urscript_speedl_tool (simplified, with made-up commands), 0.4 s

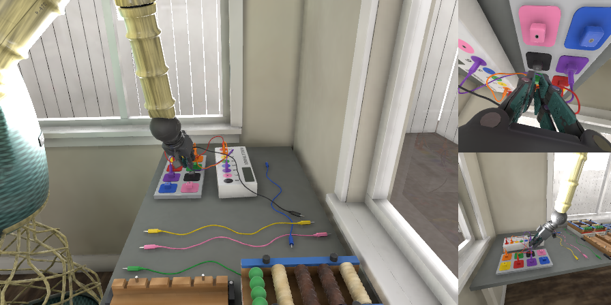R -152 472 991, 16 76 63, -97 0 25, 11. Camera 574, -1 41 91, 100 2 0

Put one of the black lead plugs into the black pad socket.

speedl(in_tool([0.026, 0.000, 0.028, 0.00, 0.00, 0.00]), a=5)
rq_move(255)
